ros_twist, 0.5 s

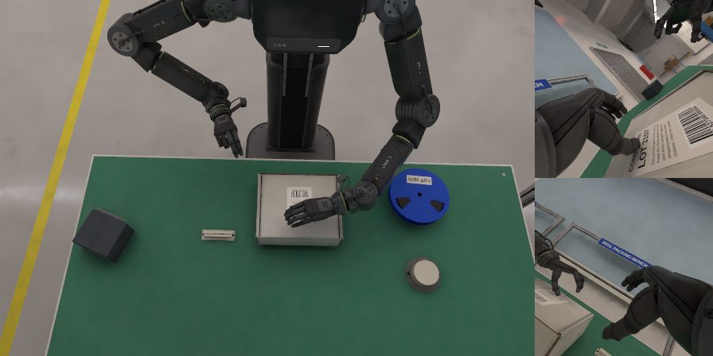R 350 -174 167, 77 36 -53, 54 10 84, 70, tips 12 -2 105, 20 81 105, 5 80 106, -9 34 55, -18 33 50. L 517 -3 104, 19 -64 -75, -21 72 -67, 45, tips 13 -12 104, 17 -69 106, 4 -70 105, -11 -70 102, -23 -68 93. Base. Camera 891 -55 1194, -41 -3 -91, -4 100 -1

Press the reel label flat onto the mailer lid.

right_twist: {linear: {x: 0.001, y: 0.000, z: 0.000}, angular: {x: 0.00, y: 0.00, z: 0.00}}
right_gripper: {position: 0.070}
right_thumb: {thumb_x: 0.000, thumb_y: 0.000, thumb_z: 0.000}
right_index: {index_x: 0.000, index_y: 0.000, index_z: 0.000}
right_middle: {middle_x: 0.000, middle_y: 0.000, middle_z: 0.000}
right_ring: {ring_x: 0.000, ring_y: 0.000, ring_z: 0.000}
right_little: {little_x: 0.000, little_y: 0.000, little_z: 0.000}
left_twist: {linear: {x: -0.001, y: -0.047, z: 0.000}, angular: {x: 0.00, y: 0.00, z: 0.00}}
left_gripper: {position: 0.050}
left_thumb: {thumb_x: 0.002, thumb_y: -0.008, thumb_z: 0.000}
left_index: {index_x: 0.000, index_y: 0.000, index_z: 0.000}
left_middle: {middle_x: 0.000, middle_y: 0.000, middle_z: 0.000}
left_ring: {ring_x: 0.000, ring_y: 0.000, ring_z: 0.000}
left_little: {little_x: 0.000, little_y: 0.000, little_z: 0.000}
cmd_vel: {linear: {x: 0.000, y: 0.000}, angular: {z: 0.000}}
